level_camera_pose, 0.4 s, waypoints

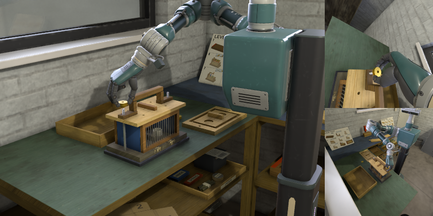R -135 421 1280, -8 98 21, -93 0 -37, 25, tips 15 27 124, 24 67 125, 6 67 125, -10 42 56, -22 42 51. Base. Camera 1486, 0 33 94, 100 1 0
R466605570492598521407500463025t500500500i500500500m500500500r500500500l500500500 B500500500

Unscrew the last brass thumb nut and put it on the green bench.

R464604566495598521403500476010t502518495i499492498m500491497l501499500
